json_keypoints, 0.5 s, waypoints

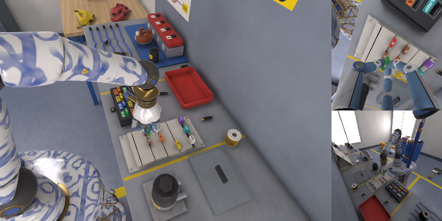R 404 192 102, 1 -1 -100, 97 24 1, 2, tips 0 -13 144, 5 5 144, -4 5 145. Camera 384 -188 677, 13 62 -77, 99 -14 5
{"arm": {"points": [403.0, 193.4, 222.1, 393.6, 189.5, 102.1, 414.7, 194.7, 102.2], "thumb": [0.0, -12.5, 144.4], "index": [4.8, 5.4, 143.7], "middle": [-4.2, 5.4, 144.6]}}

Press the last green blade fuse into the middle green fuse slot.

{"arm": {"points": [374.2, 316.8, 223.7, 337.3, 306.6, 103.9, 410.7, 324.6, 103.6], "thumb": [0.0, 26.9, 111.0], "index": [-35.2, -20.5, 88.7], "middle": [35.4, -20.9, 86.9]}}
